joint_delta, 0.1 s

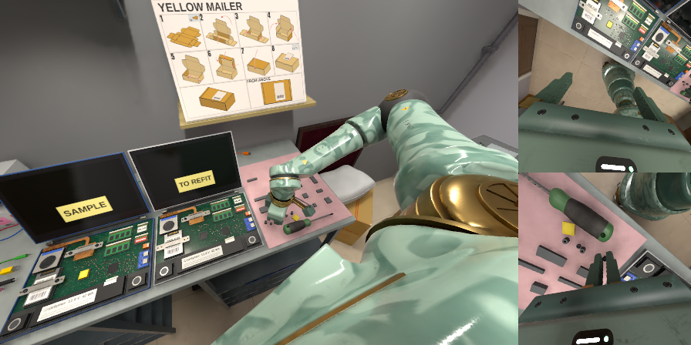R joints 92 61 -126 128 -137 73 21, 312 -272 52, 0 0 -100, -54 84 0, 8. L joints 133 58 -108 111 155 -120 92, 401 284 379, 0 0 -100, 0 -100 0, 110. Torso joints 399. Base. Head -36 46. Camera 111 -48 587, 56 -41 -72, -59 -81 0

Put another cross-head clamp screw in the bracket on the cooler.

R530420529460567523421492 L499500500499499500499500 B500500500 E501500
